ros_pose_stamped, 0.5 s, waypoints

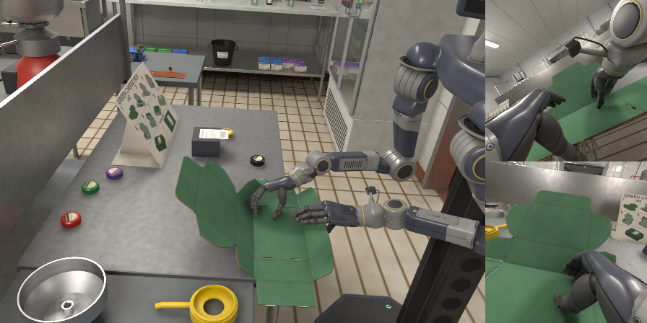R 499 -45 24, 25 50 -83, 97 -12 21, 45, tips 15 17 124, 21 78 125, 4 77 126, -12 79 122, -28 80 109. L 369 38 64, 64 -13 -75, -76 -8 -64, 96, tips 15 14 122, 21 -105 125, 4 -107 125, -13 -107 122, -28 -104 102. Base. Camera 588 966 840, 0 -85 -53, -100 -3 6
right_pose: {position: {x: 0.4994, y: -0.0454, z: 0.0239}, orientation: {x: -0.697, y: -0.656, z: -0.271, w: 0.101}}
right_gripper: {position: 0.0454}
right_thumb: {thumb_x: 0.0153, thumb_y: 0.0171, thumb_z: 0.1241}
right_index: {index_x: 0.0211, index_y: 0.0775, index_z: 0.1252}
right_middle: {middle_x: 0.0041, middle_y: 0.0775, middle_z: 0.1256}
right_ring: {ring_x: -0.0125, ring_y: 0.0786, ring_z: 0.1219}
right_little: {little_x: -0.0276, little_y: 0.0804, little_z: 0.1093}
left_pose: {position: {x: 0.3693, y: 0.0382, z: 0.0637}, orientation: {x: -0.672, y: 0.652, z: -0.296, w: 0.189}}
left_gripper: {position: 0.0960}
left_thumb: {thumb_x: 0.0154, thumb_y: 0.0142, thumb_z: 0.1220}
left_index: {index_x: 0.0206, index_y: -0.1045, index_z: 0.1246}
left_middle: {middle_x: 0.0038, middle_y: -0.1068, middle_z: 0.1252}
left_ring: {ring_x: -0.0125, ring_y: -0.1069, ring_z: 0.1215}
left_little: {little_x: -0.0281, little_y: -0.1044, little_z: 0.1022}
base: {forward: 0.0000, left: 0.0000, turn_left: 0.000}

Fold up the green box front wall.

right_pose: {position: {x: 0.4972, y: -0.0467, z: 0.0107}, orientation: {x: -0.698, y: -0.659, z: -0.264, w: 0.098}}
right_gripper: {position: 0.0585}
right_thumb: {thumb_x: 0.0034, thumb_y: 0.0046, thumb_z: 0.1232}
right_index: {index_x: 0.0211, index_y: 0.0777, index_z: 0.1247}
right_middle: {middle_x: 0.0041, middle_y: 0.0774, middle_z: 0.1256}
right_ring: {ring_x: -0.0125, ring_y: 0.0790, ring_z: 0.1219}
right_little: {little_x: -0.0275, little_y: 0.0806, little_z: 0.1092}
left_pose: {position: {x: 0.4128, y: 0.0416, z: 0.0841}, orientation: {x: -0.696, y: 0.669, z: -0.247, w: 0.083}}
left_gripper: {position: 0.0894}
left_thumb: {thumb_x: 0.0150, thumb_y: 0.0080, thumb_z: 0.1241}
left_index: {index_x: 0.0206, index_y: -0.1063, index_z: 0.1243}
left_middle: {middle_x: 0.0043, middle_y: -0.1073, middle_z: 0.1255}
base: {forward: 0.0001, left: 0.0000, turn_left: 0.000}
